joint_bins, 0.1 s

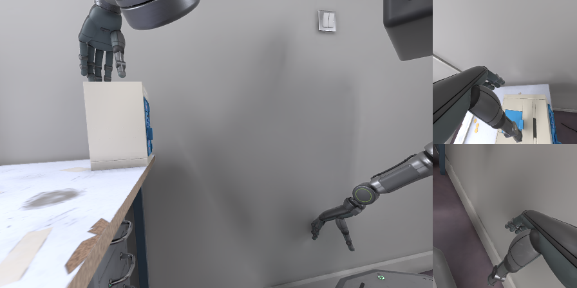R joints -15 -7 66 -5 -15 -4, 345 -193 319, 0 0 -100, 100 0 0, 114, tips 18 -13 147, 25 124 148, 5 125 149, -15 125 145, -33 123 122. L joints 34 52 98 48 -91 16, 688 496 957, 0 0 -100, -100 0 0, 114, tips 18 13 147, 25 -124 148, 5 -124 149, -15 -125 145, -33 -123 122. Torso joints 662. Camera 75 712 799, 71 -70 -7, -70 -71 -5

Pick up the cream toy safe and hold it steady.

128 128 128 127 128 129 255 131 130 129 128 130 128 128 128 128 128 128 128 128 128 128 128 128 128 128 128 128 255 128 128 128 128 128 128 128 128 128 128 128 128 128 128 128 128
